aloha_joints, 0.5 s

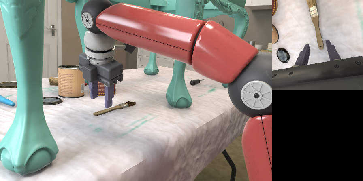R joints -10 12 -39 69 -11 88 -85, 481 -234 46, 6 -39 -92, -84 48 -26, 45. Torso joints 105. Camera 327 387 209, 10 -97 -21, -99 -11 6
[-0.178, 0.203, -0.672, 1.212, -0.200, 1.532, -1.490, 0.41, 0.105]

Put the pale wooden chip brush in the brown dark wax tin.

[-0.087, 0.323, -0.672, 1.076, -0.128, 1.705, -1.588, 0.41, 0.105]
